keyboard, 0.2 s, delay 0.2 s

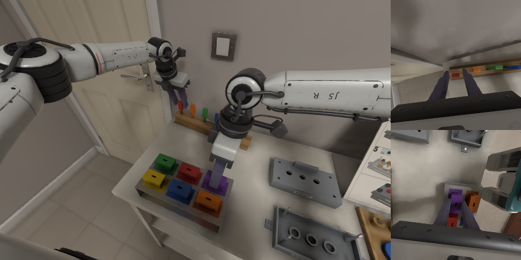R 58 394 228, -13 99 -11, -38 -15 -91, 31. L -65 397 594, 17 94 30, 87 0 -49, 41. Base. Camera 502, 0 69 73, 100 0 0

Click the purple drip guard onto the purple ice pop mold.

R> i1 x9
